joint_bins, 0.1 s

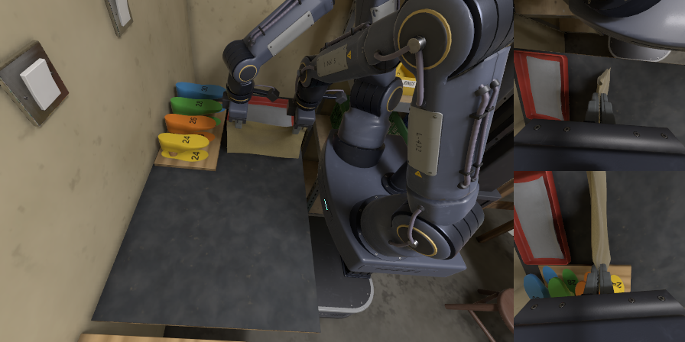R joints -36 36 -25 101 -21 55 28, 451 -150 924, 0 -21 -98, 1 98 -21, 2. L joints -47 41 13 108 -19 40 73, 273 -149 925, -1 -21 -98, 0 98 -21, 2. Torso joints 492. Base. Camera 423 419 1414, -6 -62 -78, -99 -4 10

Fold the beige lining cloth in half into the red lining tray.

134 123 124 130 123 127 121 12 122 137 128 114 129 130 131 10 128 128 128 128
